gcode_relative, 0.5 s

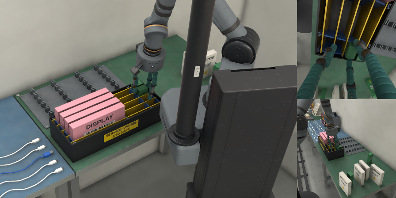R 384 189 99, 12 6 -99, 8 99 7, 56. Base. Camera -936 491 1187, 75 -18 -64, -19 -98 6

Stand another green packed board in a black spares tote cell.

G91 G1 X81.2 Y-24.5 Z30.3 A0.6 B2.4 C-16.4 S61.7
